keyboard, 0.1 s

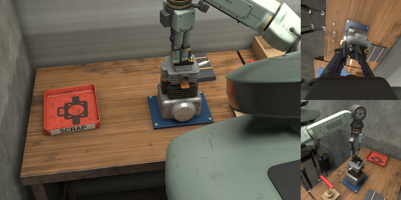R 64 598 873, 0 100 0, -40 0 92, 20. Base. Camera 846, -1 66 75, 100 2 0

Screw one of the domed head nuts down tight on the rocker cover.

> a1 s1 q12
